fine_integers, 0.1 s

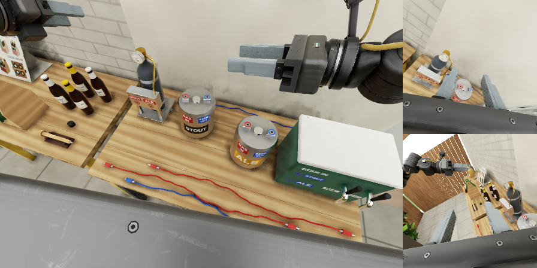R 398 -5 1397, 23 95 -21, 93 -27 -23, 54. L 495 379 1381, 85 -23 -47, 1 -89 45, 44. Base. Camera 117 14 1600, 50 9 -86, 18 -98 0
39807,-540,139650,-16441,-10120,-10992,5447,49510,37928,138072,23737,3232,13239,4418,0,0,0

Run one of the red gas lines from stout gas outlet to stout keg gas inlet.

39911,-1513,138111,-17418,-8820,-9541,3612,49310,37545,134557,23320,3360,12817,3598,1,0,-2
